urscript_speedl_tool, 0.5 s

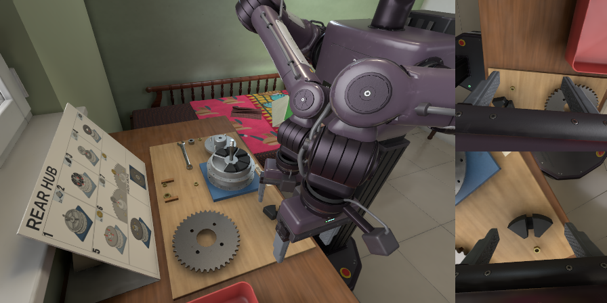R 155 479 411, 0 100 1, 99 0 -15, 96. L 145 383 223, 0 100 0, -94 0 -35, 89. Base. Camera 552, 1 61 79, 100 -2 0

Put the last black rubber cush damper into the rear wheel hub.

speedl(in_tool([0.002, -0.001, 0.002, 0.00, 0.00, 0.00]), a=5) # right
rq_move(34) # right
speedl(in_tool([-0.001, 0.001, 0.000, 0.00, 0.00, 0.00]), a=5) # left
rq_move(48) # left
set_base([0.000, 0.000, 0.000])
